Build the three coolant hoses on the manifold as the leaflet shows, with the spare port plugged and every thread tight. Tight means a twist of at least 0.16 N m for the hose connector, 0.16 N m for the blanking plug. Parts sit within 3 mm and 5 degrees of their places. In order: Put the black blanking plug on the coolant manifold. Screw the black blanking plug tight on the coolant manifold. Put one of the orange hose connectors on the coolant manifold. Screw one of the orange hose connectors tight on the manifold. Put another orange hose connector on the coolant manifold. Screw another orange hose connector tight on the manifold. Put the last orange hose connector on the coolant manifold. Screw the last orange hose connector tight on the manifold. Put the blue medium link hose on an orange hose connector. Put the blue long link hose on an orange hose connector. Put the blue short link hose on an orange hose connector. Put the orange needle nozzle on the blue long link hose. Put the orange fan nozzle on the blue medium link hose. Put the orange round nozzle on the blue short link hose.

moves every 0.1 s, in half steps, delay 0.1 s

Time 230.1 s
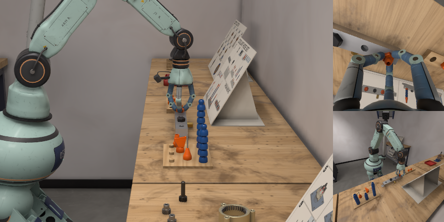C515 R514622734500600500535500594022t500482645i518507646m485512646e446508718

R500498500498616499500i470491481m523479482
R500498500500616500500
R501500498499614502500
R499498497499616502500i470492482
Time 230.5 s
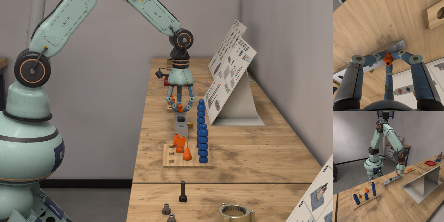C515 R514622734501600500595499532021t500481645i517507646m485511646e446508718

R499498497500614500500
R498498499500614500500
R498498499498614499500i469492482m523479482
R500498500497616501500
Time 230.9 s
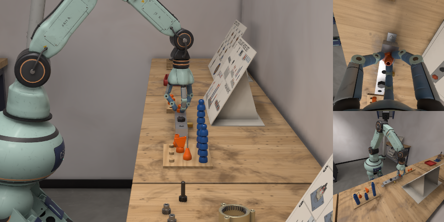C515 R514622734500600500585500448021t500481645i517507646m485511646e445508718

R498498499500614500500
R498498499500614500500
R498498499500614500500
R498498499500616500500
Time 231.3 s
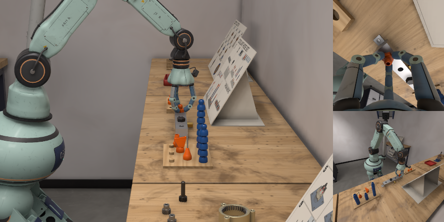C515 R514622734500600500514500401021t500481645i516508646m484510646e445508718

R500498500499614502500i471492483m523479482
R499498502499616502500
R499498502498616499500
R499500502498608499500
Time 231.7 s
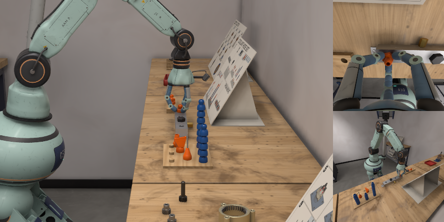C515 R514622733500600500433500425021t500481645i514510646m483510646e446508718

R499498502500568500500
Ri474489484m525479481
hold
hold
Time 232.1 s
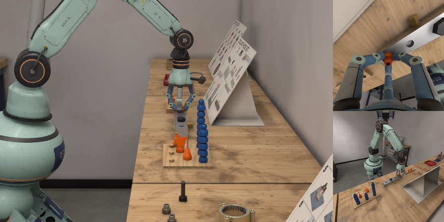C515 R514622733500600500409500458021t500481645i513511646m483510646e446508718

Rt500510495i486494493m513489492
Rt500501500i499500500m501500500
Rt500498500i502501500m498501500
R501500503500494500500t500496500i503502500m497502500
R499500502500476500500t500493500i508504500m494503500
R500500500500454500500t500492501i509504500m494503500
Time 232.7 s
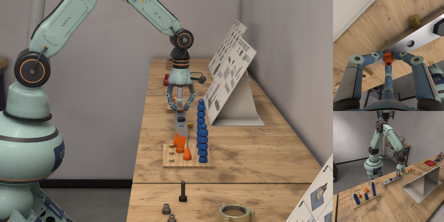C515 R514622734500600500413500451030t500476646i518513646m479512647e445508718

R500500500500426500500t500496501i508502500m496502500
R500500500500402500500i504500500
R500500500501392498500i501499500
R500500500503392499500
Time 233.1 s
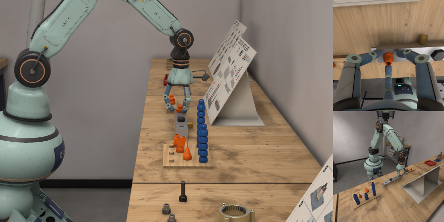C515 R514622734500600500454500411041t500472647i525515646m475514647e446508718

R501500498502390501500t500499500
R501500498500390500500
R500500500500390500500
R500500500500390500500
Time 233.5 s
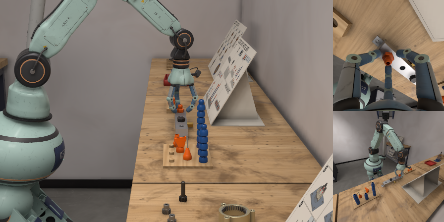C515 R514622734500600500545500411041t500471647i525514646m475514647e445508718

R500500500502392501500
R500500500502390501500
R500500500501390498500
R500500500501392498500
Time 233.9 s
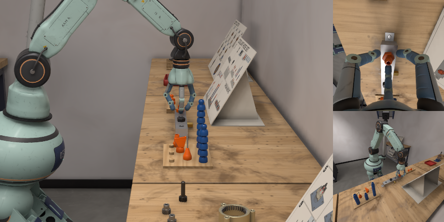C515 R514622734501600500596499473041t500471647i525514646m475514647e445508718

R500500500500390500500
R500500500500388500500
R500500500502390501500
R500500500500390500500
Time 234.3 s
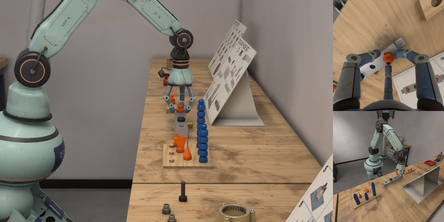C515 R514622734500600500584499554041t500471647i525514646m475514647e445508718

R500500500500390500500
R500500500500390500500
R500500500500390500500
R500500500500396500500
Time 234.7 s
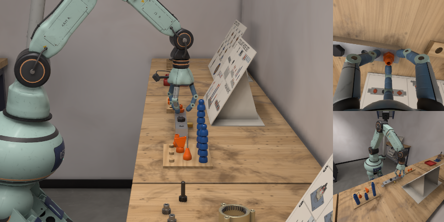C515 R514622734500600500526500597041t500471647i525514646m475514647e445508718

R500500500500436500500
R500500500500478500500
hold
hold
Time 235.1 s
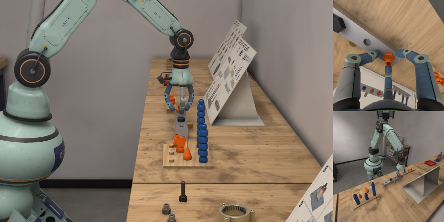C515 R514622734500600500487500599041t500471647i525514646m475514647e445508718

Rt500505500i496498500m504498500
hold
Rt500505500i496498500m504498500
R500500500500502500500t500505500i496498500m504498500
Rt500505500i496498500m504498500
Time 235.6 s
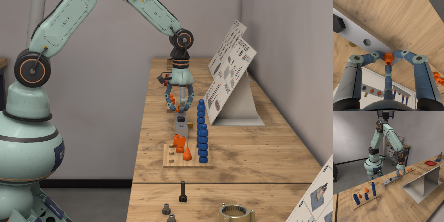C515 R514622734500600500488500599031t500477647i520512646m480512647e445508718

Rt500505500i496498500m504498500
Rt500499500i499499500m501500500
R500502500500506500500t500508496i490494495m511494495
R499502502500522500500t500517492i480488489m521488488
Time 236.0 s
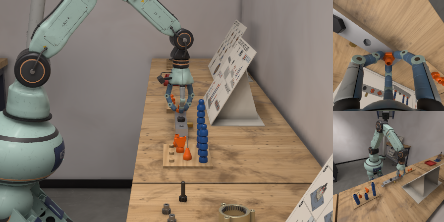C515 R514622734500600500490500599027t500479647i519511647m481511647e445508718

R500500500500542500500t500523488i473484482m528484481
R500500500500572500500i474486483m526484482
R500500500500600500500t500519490i476489485m522485485
R500498500499610502500t500520489i472489483m522482483
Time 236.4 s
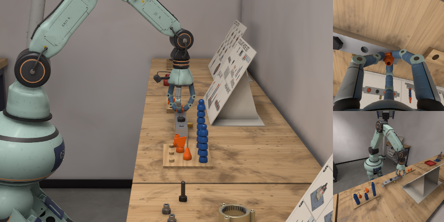C515 R514622734500600500541500591022t500482646i519507645m485512645e446508718

R499498502499610502500i472490483m522481484
R499498502500612500500
R500498500498612499500i472491483m522481484
R500498500498610499500
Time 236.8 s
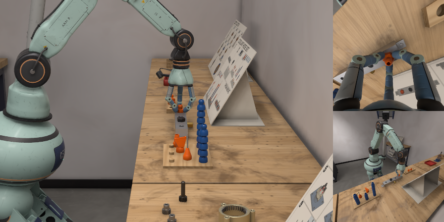C515 R514622734500600500596500529022t500482646i518508645m485511645e446508718

R500498500500610500500
R500498500500612500500
R502498501498612499500m522480483
R502498501498612499500i472491483
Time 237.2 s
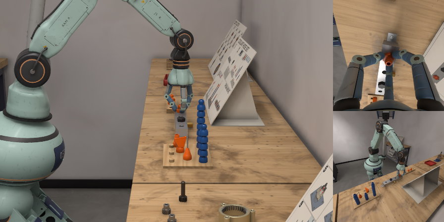C515 R514622734500600500585500447022t500482646i518508645m484511646e446508718

R500498500500610500500
R500498500500610500500
R500498500499612502500i472492484m522480483
R500498500499610502500
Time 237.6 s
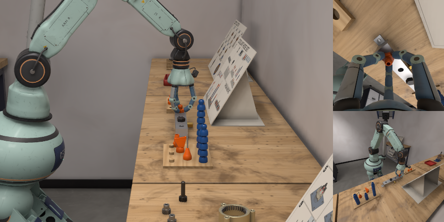C515 R514622734500600500517500401022t500482646i517509645m484511646e446508718

R500498500498610499500
R500498500498612499500
R500498500498604499500
R500498500500566500500i472495484m518476483
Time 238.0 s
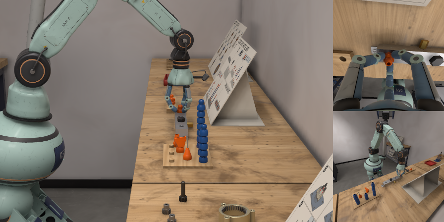C515 R514622734500600500439500420020t500483645i518506645m487513645e446508718

R501498498500524500500
R501498498t501519490i470499484m515473484
hold
Rt501515493i476496488m514479487
Rt500505498i492499497m505493497
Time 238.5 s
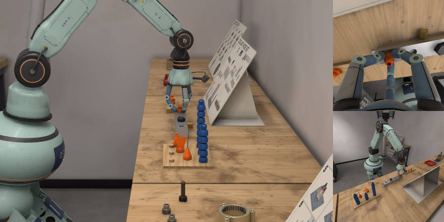C515 R514622734500600500432500427022t500482646i519504645m488515645e446508718

Rt500499500i501500500m499500500
Rt500497500i502502500m497501500
Rt500495500i504503500m495502500
Rt500492500i506508501m490501500
Ri504507502m490500501
Rt500495501i502506501m493499501
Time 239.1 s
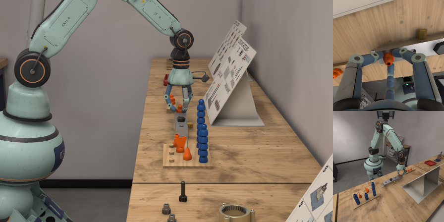C515 R514622734500600500431500427034t500475646i524509646m481516645e446508718

Rt500498501m497499501
Ri500502500
Rm499499500
hold
R500498500
R500486500
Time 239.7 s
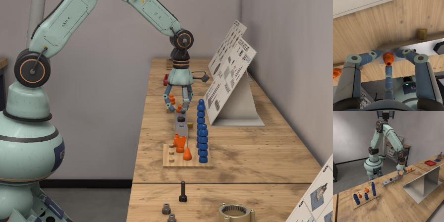C515 R514622734500600500431500427040t500471647i524514646m476514646e446508718

R499470502
R499452506500494500500
R497446514500482500500
R493460546500448500500
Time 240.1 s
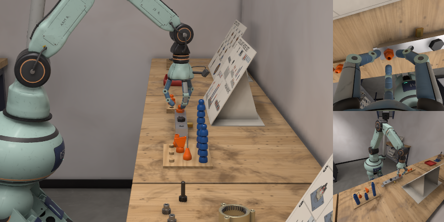C515 R514614735501600500434501425040t500471647i524514646m476514646e441505718

R488478579499414502500
R487498591500400500500
R484512592502398501500
R484516592502398501500
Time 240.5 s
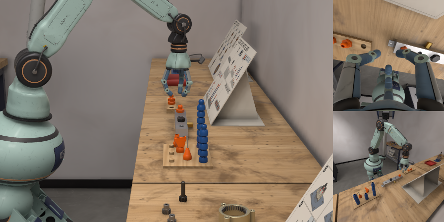C515 R511611751501600500492500400040t500471647i524514646m476514646e441506725

R487518591502398501500
R487518590502400501500
R487516585502406501500
R489512568503426499500
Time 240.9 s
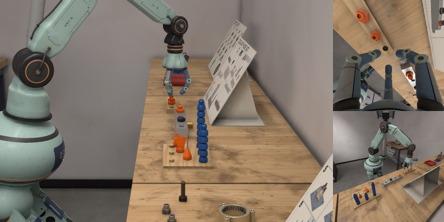C515 R508614772500600499564499423040t500471647i524514646m476514646e444510734

R491510547503448499500
R496504522502472501500
R499502506
hold
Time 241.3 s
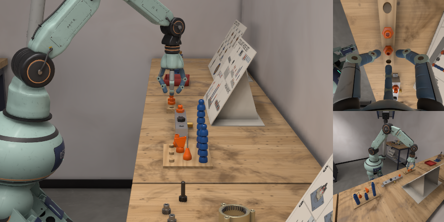C515 R507616780500600500586500449040t500471647i524514646m476514646e444512737

hold
R500520500t500501500
R500542500t500506498i494497498m506496498
R500546500t500501500i499500500m500499500
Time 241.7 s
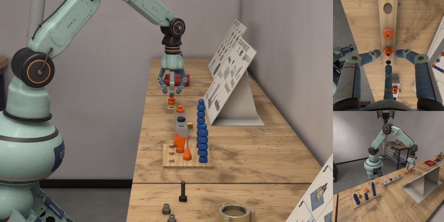C515 R507619780500600500586500448040t500472647i524514646m476514646e446513738

R498538499t500507498i492495497m508495497
R498522499t500499501i502501501m499501501
Ri502501501
hold
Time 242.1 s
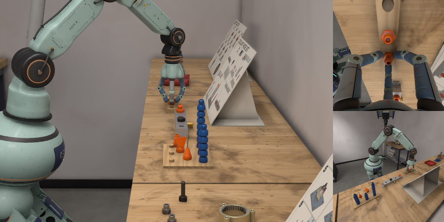C515 R507626780500600500586500448031t500476646i520511645m480512645e447515739

hold
Rt500505500i497498500m503498500
hold
Rt500505500i496498500m504498500
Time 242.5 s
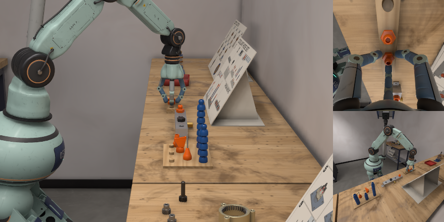C515 R507626780500600500586500448030t500478647i521512646m480512646e447515739

Rt500505500i496498500m504498500
Rt500501500i499500500m499500500
Rt500506497i493496496m507496496
Rt500512494i485491492m516491492
Rt500517491i479488488m522488488
